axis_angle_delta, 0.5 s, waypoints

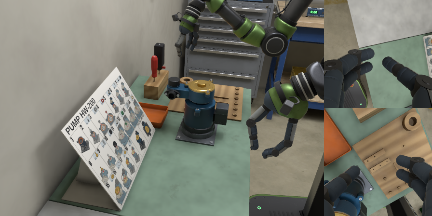R 579 -218 263, 7 -19 -98, -57 -81 11, 54, tips 0 -36 145, 12 35 147, -12 35 147. L 399 457 293, 34 25 -91, 87 -45 20, 13, tips 0 15 145, 12 -14 147, -12 -15 147. Base. Camera 590 1042 740, 5 -85 -52, -100 -7 2

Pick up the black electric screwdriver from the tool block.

right position: 11.8 -17.9 -2.4; rotation: 0.33 0.03 0.94 22.9; gripper: 5.4; thumb: 0.0 0.0 0.0; index: 0.0 0.1 0.0; middle: 0.0 0.0 0.0
left position: 0.0 -0.1 0.0; rotation: 0.81 0.53 0.26 0.1; gripper: 1.2; thumb: 0.0 -0.1 -0.1; index: 0.0 0.0 0.0; middle: 0.0 0.0 0.0
base: 0.0 0.0 0.0
